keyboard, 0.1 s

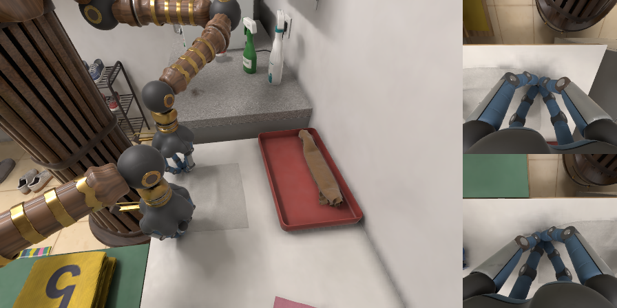R -180 579 247, 0 100 -1, 64 1 77, 6, tips 0 -7 181, 15 0 175, 2 19 177, -4 6 181. L -204 580 483, 0 100 0, -77 0 64, 9, tips 0 11 180, 19 0 179, 0 -18 179, -10 -1 180. Base. Camera 1419, -4 74 68, 100 5 0

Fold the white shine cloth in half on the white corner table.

R> x6 thumb 0 1 -1 index -1 0 0 middle 0 -1 -1 ring 2 0 -2 L> x9 thumb 0 -2 0 ring 2 0 0
